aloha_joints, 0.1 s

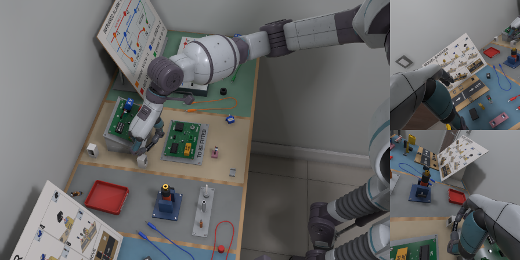R joints 62 31 -54 98 58 -65 -11, 695 -13 61, 0 -3 -100, 50 87 -2, 16, tips 25 32 134, 26 82 136, 9 56 78. L joints -2 47 45 134 61 -91 9, 434 517 258, 0 0 -100, -100 0 0, 119, tips 21 13 152, 30 -130 154, 6 -130 154. Torso joints 510. Base. Camera 365 715 1091, 15 -62 -77, -97 -23 0
[-0.034, 0.812, 0.782, 2.339, 1.058, -1.591, 0.157, 1.00, 0.021, 0.013, 0.152, 0.030, -0.130, 0.154, 0.006, -0.130, 0.154, 1.085, 0.549, -0.944, 1.706, 1.014, -1.134, -0.193, 0.14, 0.025, 0.032, 0.134, 0.026, 0.082, 0.136, 0.009, 0.056, 0.078, 0.510, 0.000, 0.000, 0.000]

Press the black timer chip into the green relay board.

[-0.034, 0.813, 0.782, 2.339, 1.058, -1.592, 0.157, 1.00, 0.021, 0.013, 0.152, 0.030, -0.130, 0.154, 0.006, -0.130, 0.154, 1.088, 0.604, -0.958, 1.705, 1.248, -1.166, -0.530, 0.01, 0.025, 0.040, 0.130, 0.028, 0.073, 0.132, 0.009, 0.056, 0.078, 0.510, 0.000, 0.000, 0.000]
